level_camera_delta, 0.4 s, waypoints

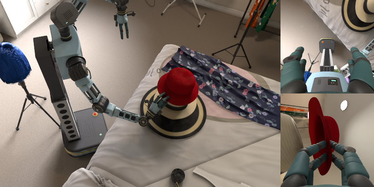R 218 1274 938, 64 -52 57, -39 -85 -35, 0, tips 19 -7 129, 19 7 131, -19 7 130, -19 -4 128. L -80 1041 1295, 0 100 0, 32 0 -95, 112, tips 19 66 131, 19 -66 131, -19 -66 131, -19 66 131. Camera 2389, 3 80 60, 100 -4 0

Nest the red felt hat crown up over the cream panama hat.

R499554501498500503500t501515494i500458457m500460459r500524486 L500500500
